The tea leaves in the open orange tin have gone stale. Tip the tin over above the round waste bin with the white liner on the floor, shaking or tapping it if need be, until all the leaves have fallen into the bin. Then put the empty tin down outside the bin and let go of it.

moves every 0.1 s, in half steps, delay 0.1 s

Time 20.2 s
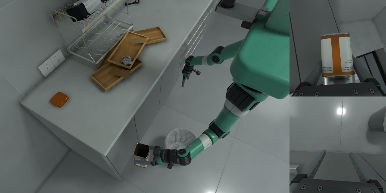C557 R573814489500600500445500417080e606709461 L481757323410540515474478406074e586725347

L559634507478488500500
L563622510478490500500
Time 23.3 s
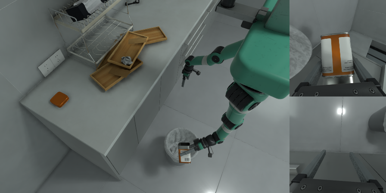C557 R573814489500600500445500417080e606709461 L547809342413542476474418448073e604722358

L468502519402562477500
L455502534404570480500
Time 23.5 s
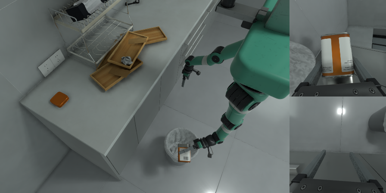C557 R573814489500600500445500417080e606709461 L547809342412542477463410476073e603723357

L450488549407572490500
L455470560408570502500
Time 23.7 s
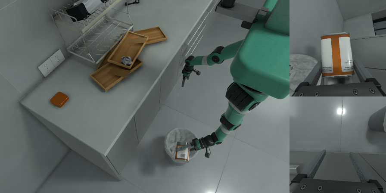C557 R573814489500600500445500417080e606709461 L544809344411542481456410507073e602723357

L468456569411566512500
L481448576413560518500
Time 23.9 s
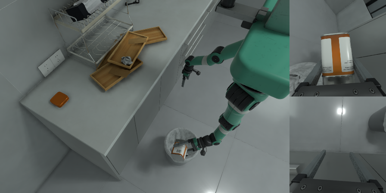C557 R573814489500600500445500417080e606709461 L540808347409540487457415530073e601723357

L495442577416552522500
L506440572418542523500
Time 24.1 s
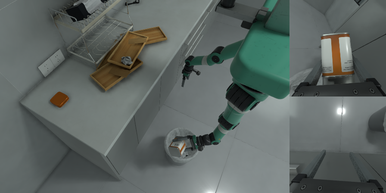C557 R573814489500600500445500417080e606709461 L538805352407535494468424556073e600723358

L516440563422530525500
L521438552428518526500
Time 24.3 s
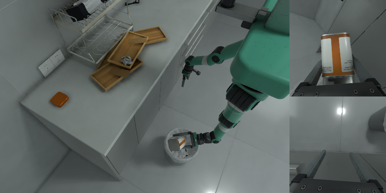C557 R573814489500600500445500417080e606709461 L538799359404528501484442580073e601722361

L515414539441508537500
L508400525458502542500
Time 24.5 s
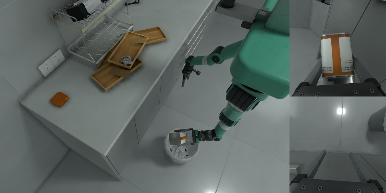C557 R573814489500600500445500417080e606709461 L539795364402521502493458590073e602722363

L505448514474502522500
L504514504489502493500
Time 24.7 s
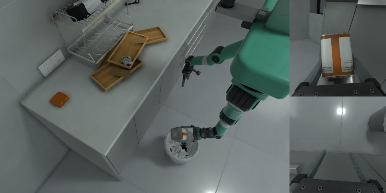C557 R573814489500600500445500417080e606709461 L540788366401511501498471596073e603721364

L499556492512500477500
L490568477538498471500
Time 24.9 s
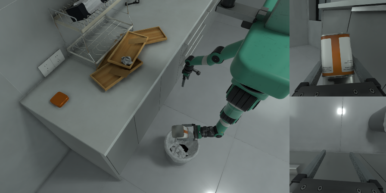C557 R573814489500600500445500417080e606709461 L541786367400508501499475597073e603721365

L482572453570486470500
L478580430598472467500
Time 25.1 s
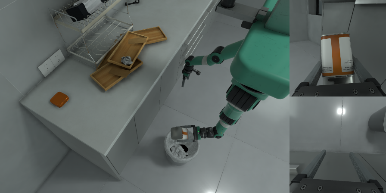C557 R573814489500600500445500417080e606709461 L541790367401514502498472596073e602722364

L488584411614452470500
L505580401618436472500
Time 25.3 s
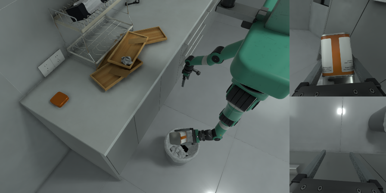C557 R573814489500600500445500417080e606709461 L539797362403524502489449586073e602722361

L530564407617422482500
L547546418616416492500
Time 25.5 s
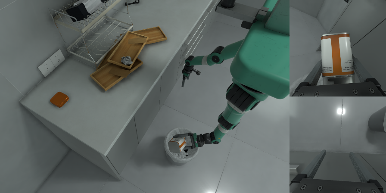C557 R573814489500600500445500417080e606709461 L538803354405532497473427563073e600723357

L541524436619418506500
L514510453622424515500
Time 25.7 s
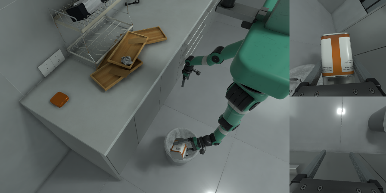C557 R573814489500600500445500417080e606709461 L541807347409539487459414530073e600723356

L460498459626436521500
L414490461629444525500
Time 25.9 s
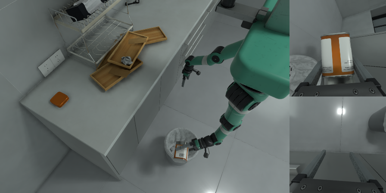C557 R573814489500600500445500417080e606709461 L543809343411542481459409493073e602723357

L390484458625450525500
L393480453616452522500
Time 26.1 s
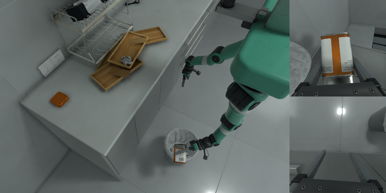C557 R573814489500600500445500417080e606709461 L538808340411542481469415457073e603723357

L420482461592460516500
L451486472567470510500
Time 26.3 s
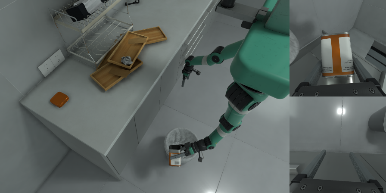C557 R573814489500600500445500417080e606709461 L529807337411542484481433428073e601723356

L477492486539482507500
L491496493
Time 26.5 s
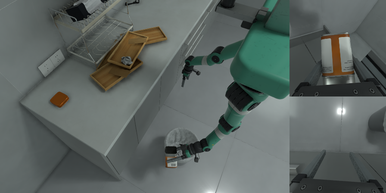C557 R573814489500600500445500417080e606709461 L524806334411543484491449414073e601723355

hold
hold
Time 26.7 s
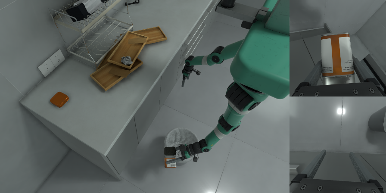C557 R573814489500600500445500417080e606709461 L523805333411543484494456410073e600723356

hold
hold
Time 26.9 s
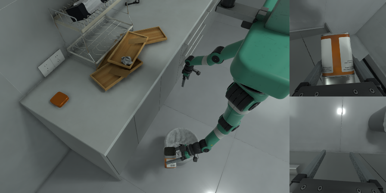C557 R573814489500600500445500417080e606709461 L523805333411543484495457410073e600723356

L490496497500502500500
L477490492
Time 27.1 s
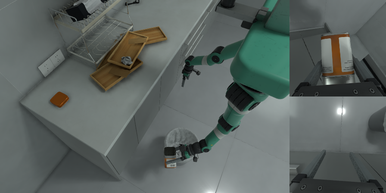C557 R573814489500600500445500417080e606709461 L523805333411543484495457410073e600723356

L452478484500506502500
L430464476500510502500
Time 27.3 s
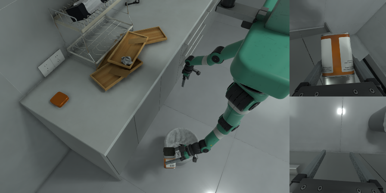C557 R573814489500600500445500417080e606709461 L521804333411543485494457410073e600724356

L413450472500514502500
L405440470500514502500
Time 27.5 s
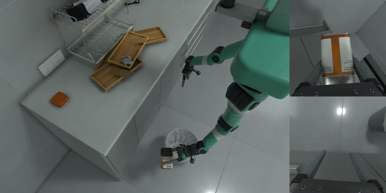C557 R573814489500600500445500417080e606709461 L515802331410542488492457410073e599724355

L407434470502514502500
L413428474502514502500
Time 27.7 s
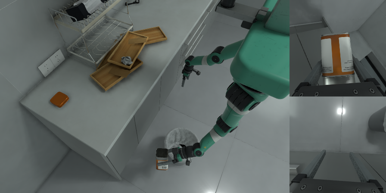C557 R573814489500600500445500417080e606709461 L508797329410542492489457410073e597724354

L419422475502514502500
L422416477502516502500
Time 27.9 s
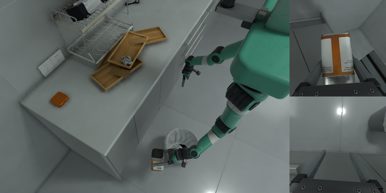C557 R573814489500600500445500417080e606709461 L501792327409541495485458411073e596724353

L424404481502516502500
L424390483504518502500
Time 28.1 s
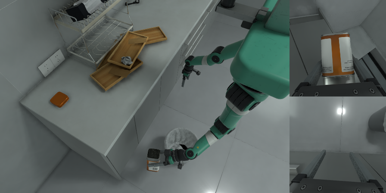C557 R573814489500600500445500417080e606709461 L495785325409541500482458411073e594725352

L429378488506520501500
L435368492506520499500
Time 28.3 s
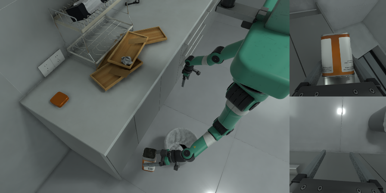C557 R573814489500600500445500417080e606709461 L489776324409540504478459412073e592725351

L446362499506520499500
L456356504508520499500
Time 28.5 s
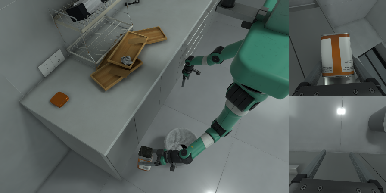C557 R573814489500600500445500417080e606709461 L485769324409540509474460412073e590725350

L469354511510520499500
L479352518510522499500
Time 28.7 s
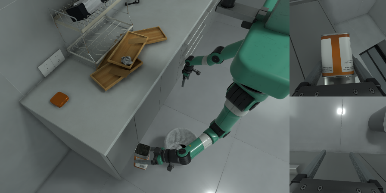C557 R573814489500600500445500417080e606709461 L480755324410540516468462413073e587725348

L488350527512522499500
L499352534514524497500
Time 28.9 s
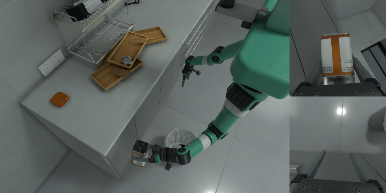C557 R573814489500600500445500417080e606709461 L479743325411540522463464414073e584725346

L506352542518524494500
L510354545521526492500
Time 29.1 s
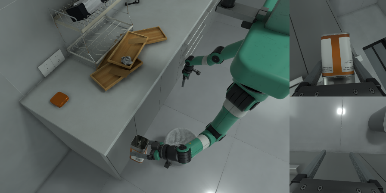C557 R573814489500600500445500417080e606709461 L478732328413540528458468415073e581725343

L500362544527526488500
L483372540531528483500
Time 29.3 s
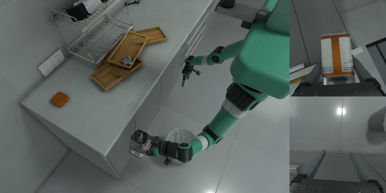C557 R573814489500600500445500417080e606709461 L479723330415540534453472416073e576724340

L449390533532526481500
L416406527530522479500
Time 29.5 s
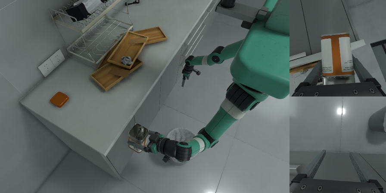C557 R573814489500600500445500417080e606709461 L479713334419540543447480418073e569722335

L388426528525518484500
L370442534517514488500
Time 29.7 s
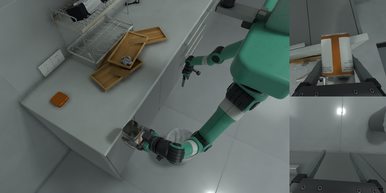C557 R573814489500600500445500417080e606709461 L471703336426541553439493421073e559718328

L363458542509510493500
L360470553504508498500
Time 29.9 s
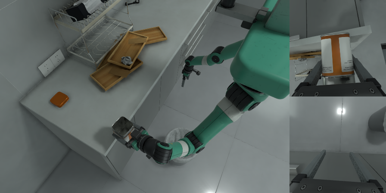C557 R573814489500600500445500417080e606709461 L461699339430541559435499424073e549711325

L361480562
L366488572
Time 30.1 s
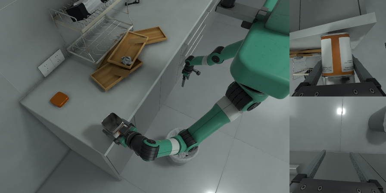C557 R573814489500600500445500417080e606709461 L451696343432541561433500425073e540706325

L371496584
L378502593
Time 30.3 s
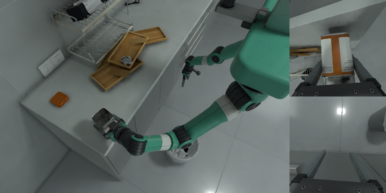C557 R573814489500600500445500417080e606709461 L440695348432541561433500426073e533700327

L387506604
L397508611
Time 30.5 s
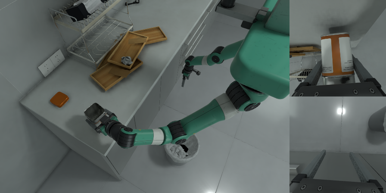C557 R573814489500600500445500417080e606709461 L433695354432541561433500426073e528695330

L412512612
L427516611
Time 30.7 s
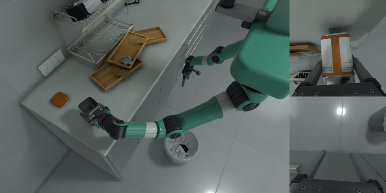C557 R573814489500600500445500417080e606709461 L425696362432541561433500426073e523689334

L445520599
L459524586
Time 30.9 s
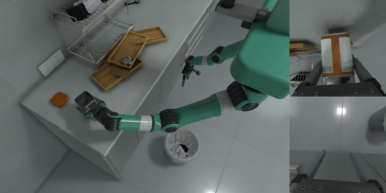C557 R573814489500600500445500417080e606709461 L417697373432540561433500426073e519684339

L472528567
L482532548
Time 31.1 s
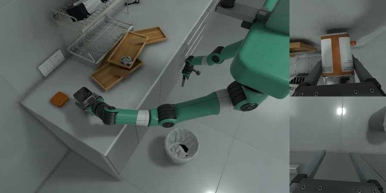C557 R573814489500600500445500417080e606709461 L414698380432540561433500426073e517680343

L491530529
L495526516
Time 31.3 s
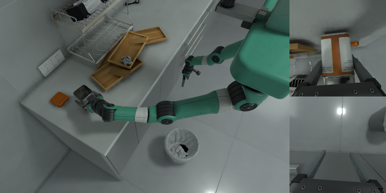C557 R573814489500600500445500417080e606709461 L413700384432540561433500425073e516678346

hold
hold
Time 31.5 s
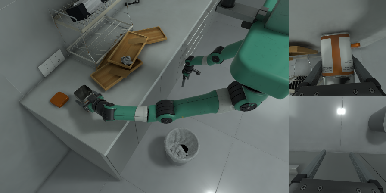C557 R573814489500600500445500417080e606709461 L413702385432541561433500425073e516678347

L500502500
hold
hold
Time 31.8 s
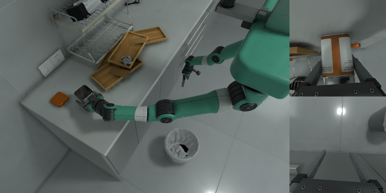C557 R573814489500600500445500417080e606709461 L412703385432541561433500425073e515677347

hold
hold
L500502500500500500510
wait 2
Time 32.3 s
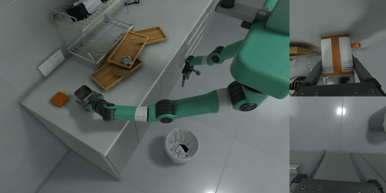C557 R573814489500600500445500417080e606709461 L412703385432541561433500425073e515677347

hold
L502500498
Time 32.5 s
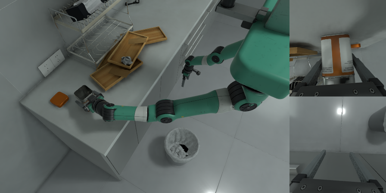C557 R573814489500600500445500417080e606709461 L412703385432541561433500425080e515677347

L505498493
L515498487
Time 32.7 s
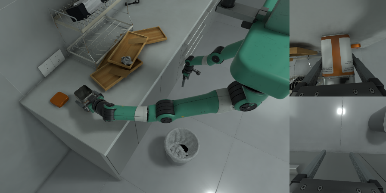C557 R573814489500600500445500417080e606709461 L413703385432541561433500425080e515677347

L530496473
L545494460
